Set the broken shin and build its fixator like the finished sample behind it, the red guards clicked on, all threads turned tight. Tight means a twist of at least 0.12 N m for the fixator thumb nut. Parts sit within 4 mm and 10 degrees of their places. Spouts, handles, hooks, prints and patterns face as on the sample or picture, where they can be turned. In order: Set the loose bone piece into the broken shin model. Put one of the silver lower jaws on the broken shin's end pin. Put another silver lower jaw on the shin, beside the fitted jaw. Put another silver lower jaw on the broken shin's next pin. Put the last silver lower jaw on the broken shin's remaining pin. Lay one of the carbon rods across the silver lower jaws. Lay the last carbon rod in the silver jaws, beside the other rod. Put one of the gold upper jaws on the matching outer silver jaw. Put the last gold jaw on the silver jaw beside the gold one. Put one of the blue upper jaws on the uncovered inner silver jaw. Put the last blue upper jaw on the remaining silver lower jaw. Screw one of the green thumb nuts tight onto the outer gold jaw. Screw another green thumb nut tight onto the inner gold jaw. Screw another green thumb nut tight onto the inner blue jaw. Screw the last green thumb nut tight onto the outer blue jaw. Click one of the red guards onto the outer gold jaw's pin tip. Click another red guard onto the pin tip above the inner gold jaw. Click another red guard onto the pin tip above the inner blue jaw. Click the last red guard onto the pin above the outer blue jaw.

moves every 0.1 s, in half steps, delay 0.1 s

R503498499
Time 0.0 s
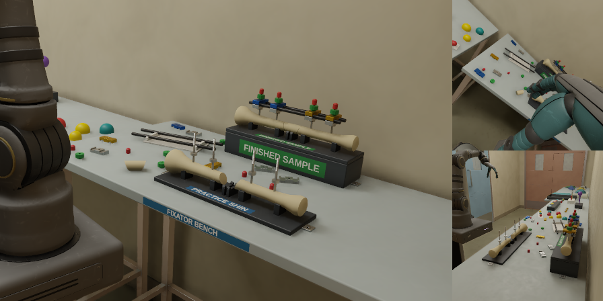C518 R368519474500600500573500569081t513490603i520589604m505590605e416494416

hold
Ri501500500
R504500500m501500500
Ri502500500m502500500
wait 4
R506498501i500499500
R515502507500496500500t500506501i500491501m500494500
R531510514500490500500t500511501i500486501m500488500
R555532529500482500500t500512501i500487500m500488500
R577552539500474500500t500512500i500488500m500488500
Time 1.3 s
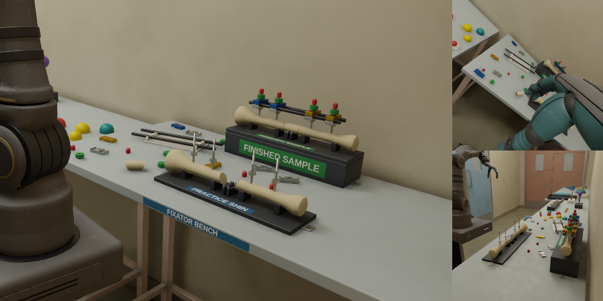C518 R370520475500600500571500570074t513495604i520580605m505584605e418494415

R591570546499468502500t500511500i500489500m500488500
R595576548499468502500t500512500i500495500m500488500
R595580548500468500500t500505500i500495500m500495500
R594582550502468501500t500504500m500496500e561512472
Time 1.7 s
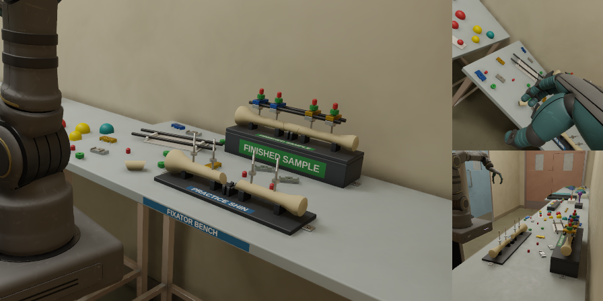C518 R384531483500600499557500582045t513510605i520567605m505568605e430494409

R593582547502466501500i500498500e556514478
R592584549500468500500t501513498i500494499m500492498e548514482
R592584549500468500500t500501500i500499500m500499500e534510486
R592584549500468500500t500499500i500501500e523508493
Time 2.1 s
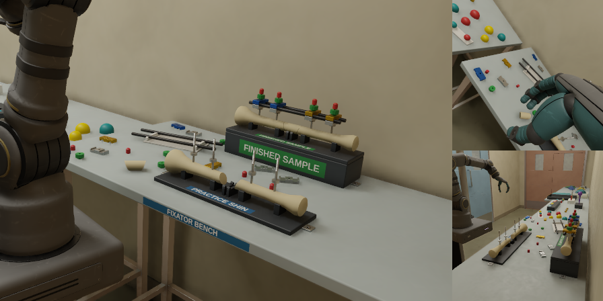C518 R401546492500600500539500592035t513516604i520563605m505563605e440496405

R590584548502468501500e516504500
R590584548502468501500e509502512
R590586548502470501500e502498527
R590586548500470500500e502498543
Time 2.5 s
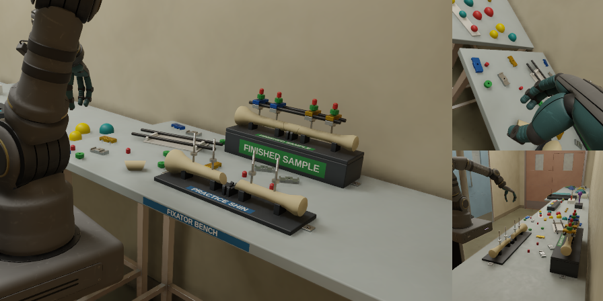C518 R417562502500600499519501598036t513515604i520564605m505564605e444497405

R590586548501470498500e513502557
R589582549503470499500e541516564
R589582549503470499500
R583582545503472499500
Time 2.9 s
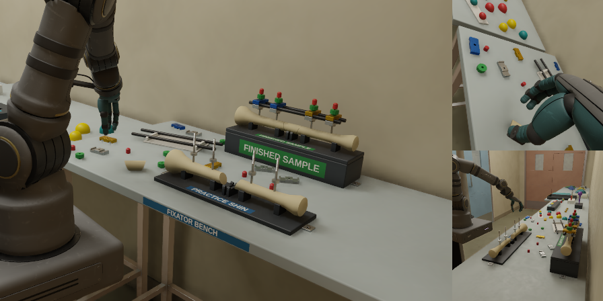C518 R432578510500600499500501600036t513515604i520564605m505564605e447498414

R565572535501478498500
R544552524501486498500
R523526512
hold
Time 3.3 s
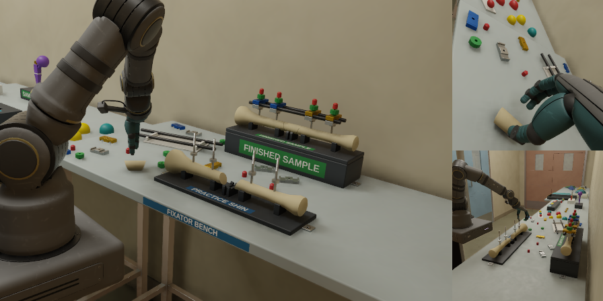C518 R444592517500600500485500599036t513515604i520564605m505564605e461507424

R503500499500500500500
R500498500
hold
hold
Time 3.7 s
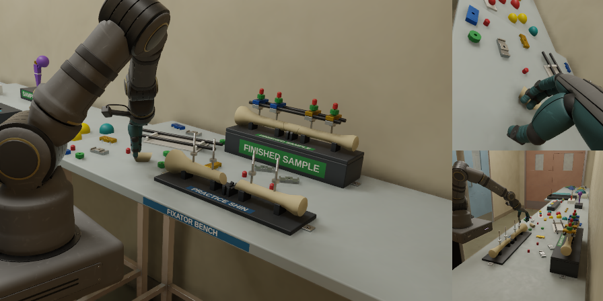C518 R445593518500600500484500599036t513515604i520564605m505564605e462508424

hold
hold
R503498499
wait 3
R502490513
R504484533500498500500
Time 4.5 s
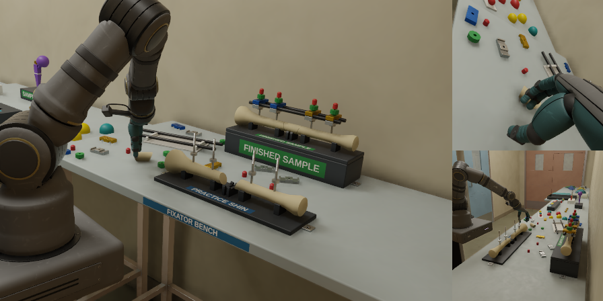C518 R446593518500600500484500599036t513515604i520564605m505564605e462508424

R505486566
R507498589500496500500
R508510584
R508516561
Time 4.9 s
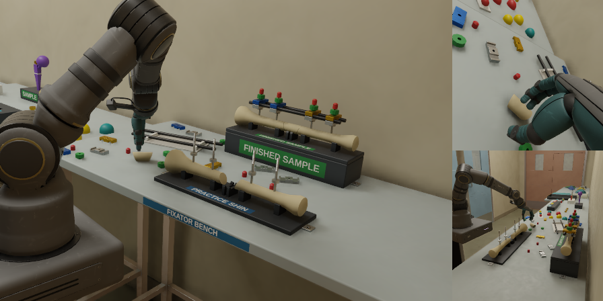C518 R446591528500600500483500599036t513515604i520564605m505564605e465512431

R505512531
hold
hold
hold
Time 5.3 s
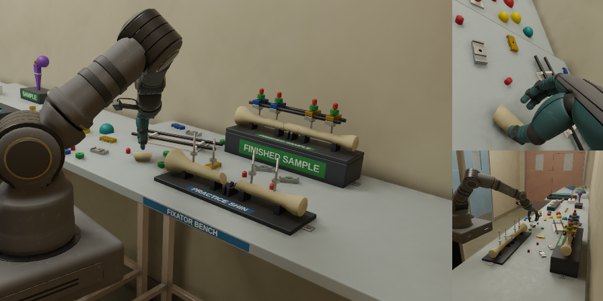C518 R447593536500600499482500598036t513515604i520564605m505564605e466517439

R500510500500498500500
R500522500
R500532500500498500500
R503534499t500503500i500498500m500497500
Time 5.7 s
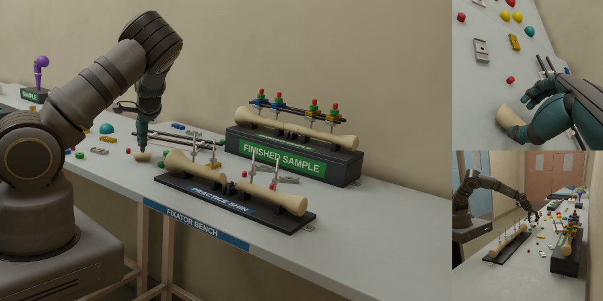C518 R447596536500600500481500598036t513515604i520564605m505564605e466518439

R503532499t500505500i500495500m500495500
R501528498m500495500
R501518498t500504500i500495500m500495500
Rt500504500i500496500m500495500
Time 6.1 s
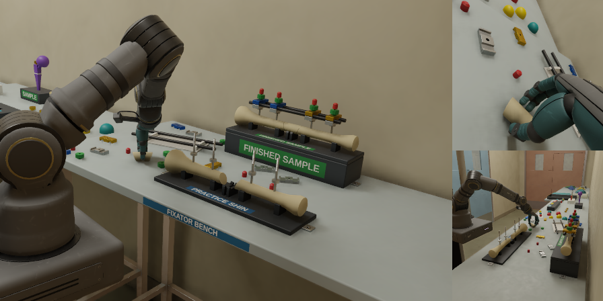C518 R447601536500600500481500598028t513519604i520559605m505559605e467520441

Rt500504500i500496500m500495500
Rt500499500i500495500m500497500
Rt500501500i500499500m500499500
Rt500506499i500499500m500498499
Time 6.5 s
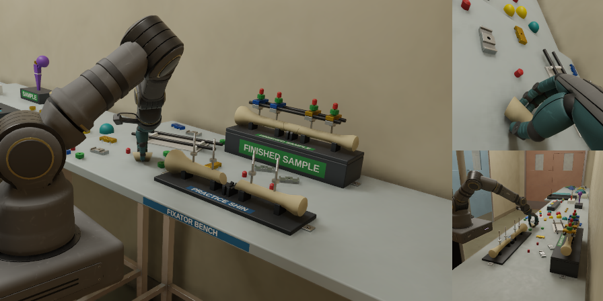C518 R447602536500600500481500598023t513519605i520555605m505555606e467520442

Rt501511497i500499499m500497498
R500496500t501510498i499498499m500496498
R500482500t500509498i499496499m500495498
R504462498i499495499m500494498
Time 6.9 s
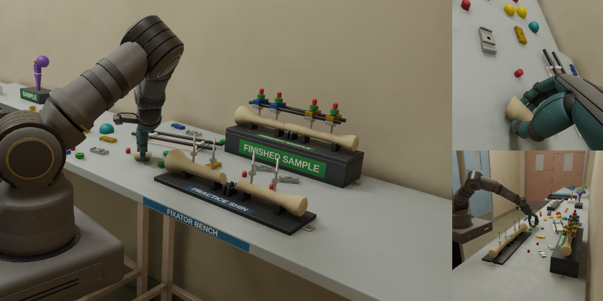C518 R447602536500600500481500598021t513522604i520556605m505556605e466520442

R517432484500506500500
R532408470500512500500
R550400453500520500500
R564404441500526500500
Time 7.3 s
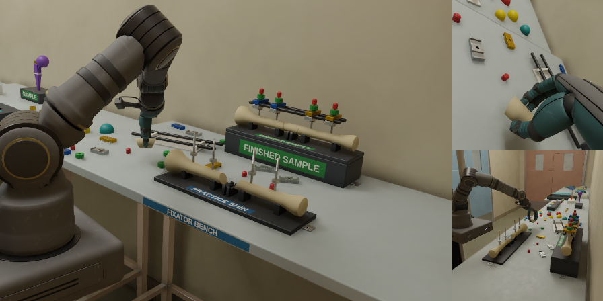C518 R450589533500600500486500599021t513522604i520556605m506555605e466516436

R575416431500532500500e483458412
R582426423499534502500e478464412
R588436420499536502500e474470416
R591444419500536500500e468472422
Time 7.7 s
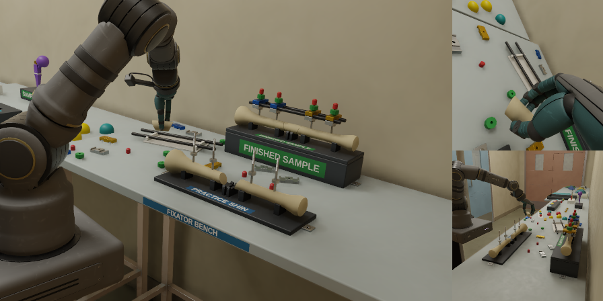C518 R464574520500600500505500600021t513522604i520556605m506555605e463508420

R592452418498538499500e468478429
R593458416498538499500e467482435
R595466412499540502500
R598474412500540500500
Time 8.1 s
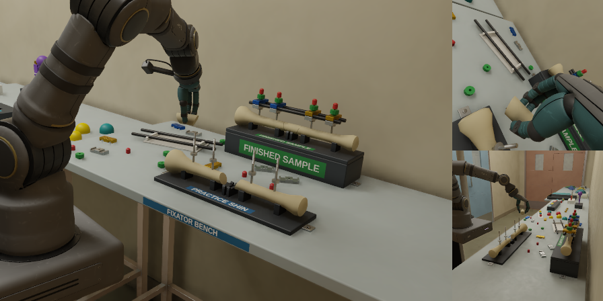C518 R481565506500600500529500596021t513522604i520556605m506555605e458503406

R599488410500540500500
R595504412498538499500
R586532419498536499500
R573558434498530499500
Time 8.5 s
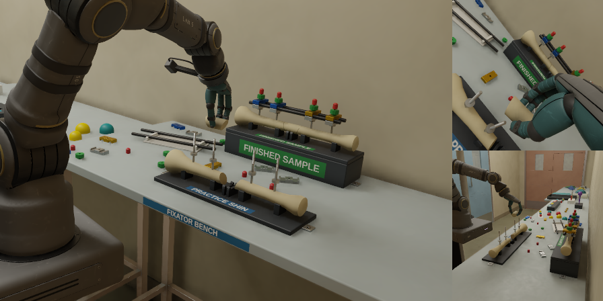C518 R498564490500600500552500586021t513522604i520556605m506555605e452502398

R548588459500520500500e511502509
R524604479
R508594495
R501568498
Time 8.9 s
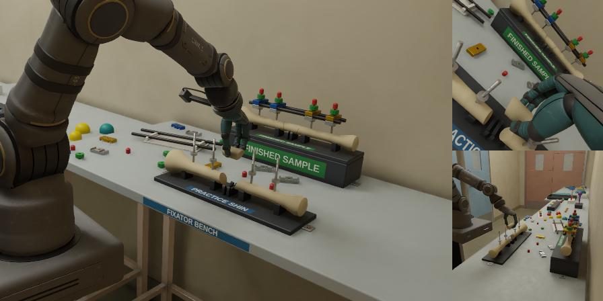C518 R507580482499600500561500579021t513522604i520556605m506555605e453502398

R500536500
hold
hold
hold
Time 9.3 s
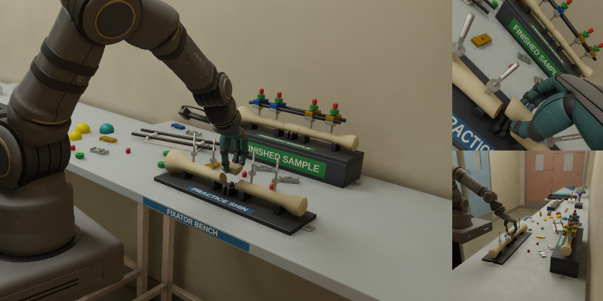C518 R507586482500600500561500579021t513522604i520556605m506555605e455502402

R502508501
R502518501
R502530501
R502536501
R502534501
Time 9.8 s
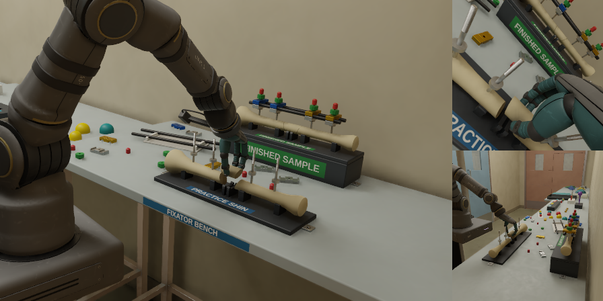C518 R507589482500600500561500579021t513522604i520556605m506555605e456503403

R501526498
hold
hold
hold
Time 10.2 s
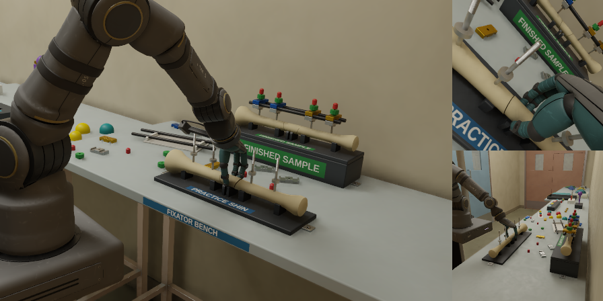C518 R507594482500600500561500579021t513522604i520556605m506555605e457503406

R502502501t500507499i500497499m500496499
Rt500502500i500499500m500499500
Rt500499500i500501500m500501500
Ri500502500m500502500
R500500500t500499499i500503500m500503500
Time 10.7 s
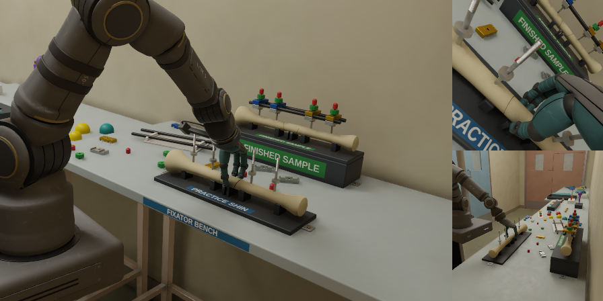C518 R507594482500600500561500579023t513520605i520556605m506555605e457503406

R500498500t500498500i500503500m500503500
Rt500495500i500505500m500506500
Rt500497500e492496509
R502494501m500503500
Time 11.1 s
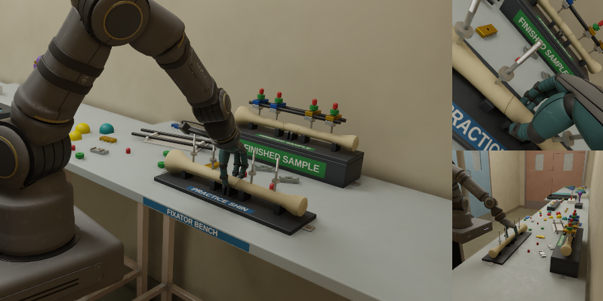C518 R507594482500600500561500579029t513518604i520560605m506559605e457503406

R502478501
R500454500
R497422501e473488472
R491396506e459482475
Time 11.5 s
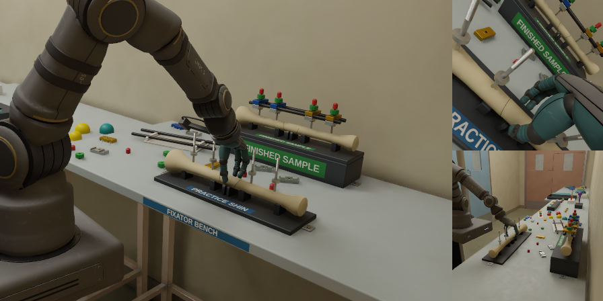C518 R507591483500600500561500579033t513516604i520562605m506562605e455502405

R473386521500498500500e450478486
R449398537500496500500e446478500
R425424555
R409450566499494502500
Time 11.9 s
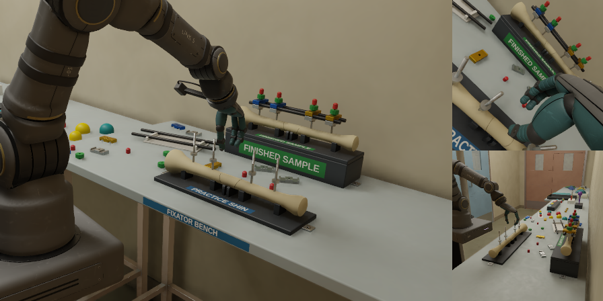C518 R502572486500600500561500580033t513516604i520562605m506562605e447498402

R399476574499494502500
R395494577499494502500
R395510577500494500500
R393520576502494501500
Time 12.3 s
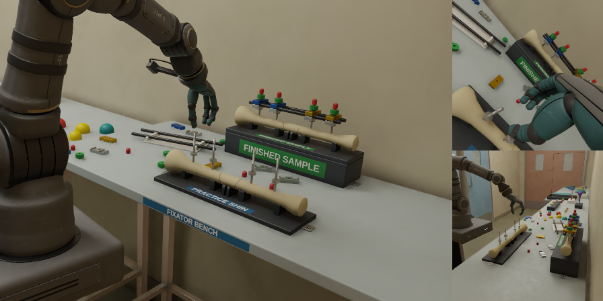C518 R485565498500600499558501581033t513516604i520562605m506562605e437495409

R396526575502494501500
R397530573
R399534574500494500500
R400540573
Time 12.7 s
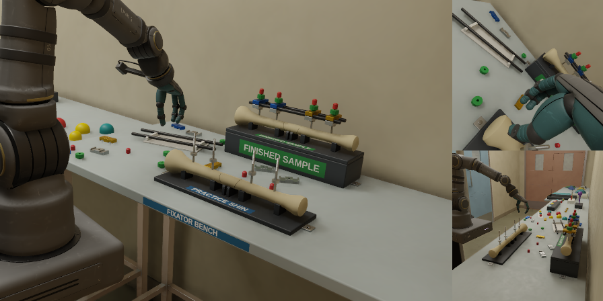C518 R465570512500600500555500583033t513516604i520562605m506562605e424494421

R403544572502494501500
R403548572502494501500
R404550570502494501500
R404550570500494500500
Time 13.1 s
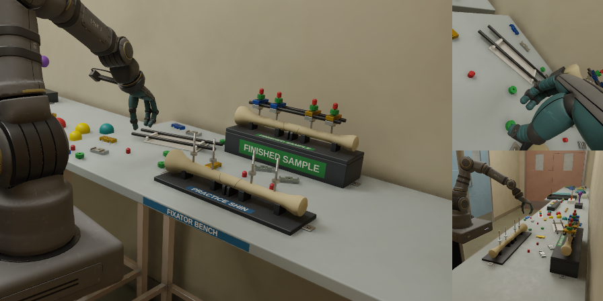C518 R446577525500600500552500585033t513516604i520562605m506562605e410499434

R405552569
R405554569502494501500
R407558565
R417556560502496501500
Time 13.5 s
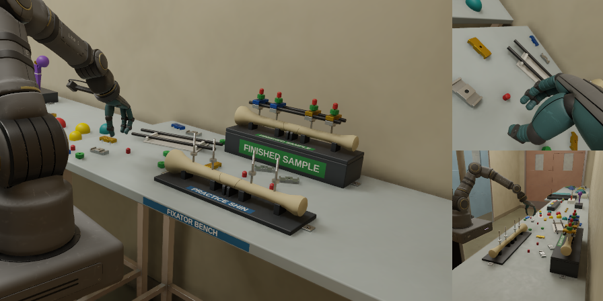C518 R428587538500600499550500587033t513516604i520562605m506562605e400507445

R438546544502496501500
R462532528
R483516513
hold
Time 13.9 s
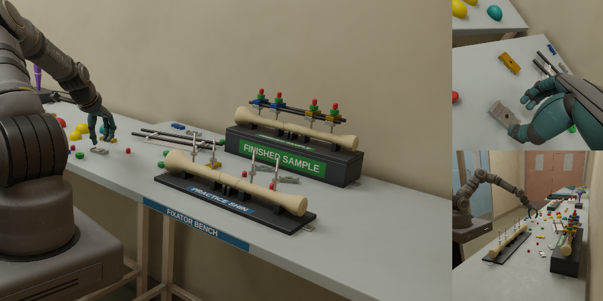C518 R415596547500600500548500588033t513516604i520562605m506562605e394516452

hold
hold
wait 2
R503506499
R504514498
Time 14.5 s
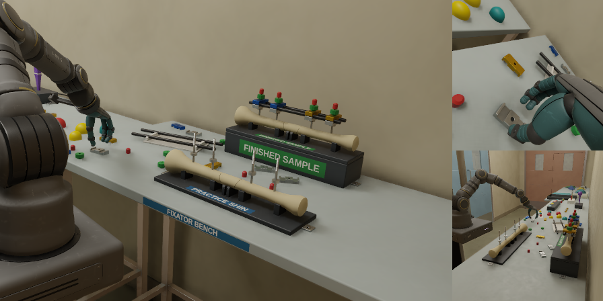C518 R414597547500600500547500588033t513516604i520562605m506562605e393517452

R504522498
R503524499t500503500i500498500m500497500
R503522499t500505500i500495500m500495500
R503520499t500505500m500495500
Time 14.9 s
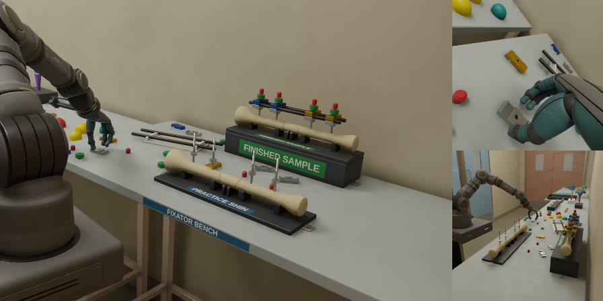C518 R414600547500600500547500588032t513517604i520562605m506562605e393518453

R503512499t500504500i500495500m500495500
Rt500504500i500495500m500495500
Ri500495500m500495500
Rt500499500i500495500m500499500
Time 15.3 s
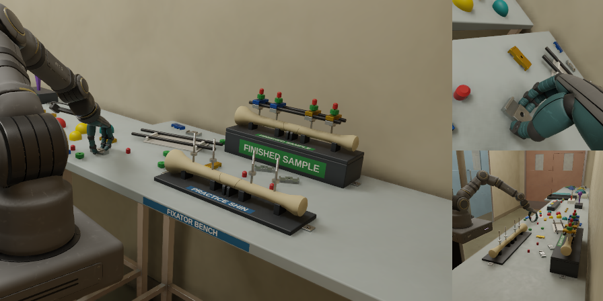C518 R414603547500600500547500588021t513522604i520556605m506556605e393519454

Rt500502499i500499499m500499499
Rt500508498i500499499m499497499
Rt501512497i499498499m499495498
R503496499i499496499
